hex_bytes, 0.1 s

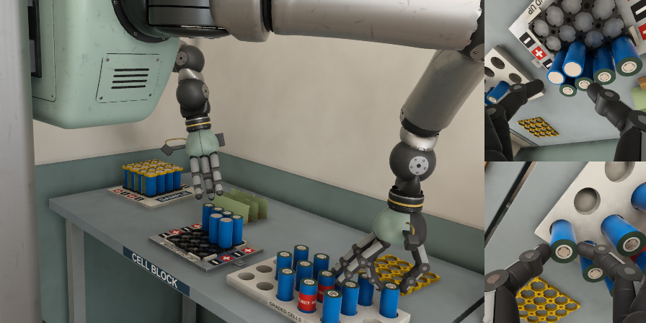R 296 430 841, -4 100 -1, -100 -4 3, 25, tips 0 -24 144, 23 98 133, 0 19 146, -23 97 134. L -55 367 1144, 23 96 -17, -3 18 98, 47, tips 0 33 145, 23 -100 132, 0 -31 147, -23 -99 132. Base. Camera 511, 1 25 97, 100 -5 0

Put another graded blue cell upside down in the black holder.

8008047A1800800800EA48008008008007E28138008008008007E281381A80C7C388E7898039EC800800800800800800800800800800800800800800800
